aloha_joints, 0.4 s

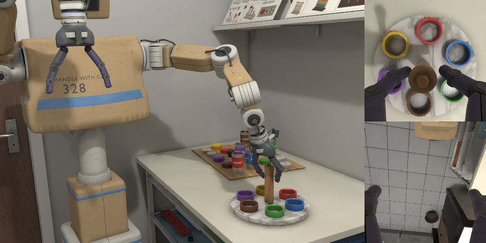R joints 141 -2 -119 71 -84 57 62, 393 -112 469, 0 0 -100, 0 100 0, 126, tips 0 -74 146, 0 74 147. L joints 89 31 -124 60 -73 0 -48, 440 472 115, -6 35 -93, 98 18 1, 40, tips 0 29 146, 0 -28 146. Torso joints 622. Base. Camera 1365 -340 568, -86 46 -21, 48 88 -4
[1.551, 0.540, -2.156, 1.041, -1.277, -0.008, -0.835, 0.32, 0.000, 0.029, 0.146, 0.000, -0.028, 0.146, 2.463, -0.035, -2.077, 1.238, -1.462, 0.996, 1.087, 1.00, 0.000, -0.074, 0.146, 0.000, 0.074, 0.147, 0.622, 0.000, 0.000, 0.000]

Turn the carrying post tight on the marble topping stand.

[1.477, 0.755, -1.869, 0.947, -1.257, 0.130, -0.403, 0.32, 0.000, 0.028, 0.146, 0.000, -0.028, 0.146, 2.464, -0.033, -2.075, 1.241, -1.463, 0.995, 1.088, 1.00, 0.000, -0.074, 0.146, 0.000, 0.074, 0.147, 0.622, 0.000, 0.000, 0.000]
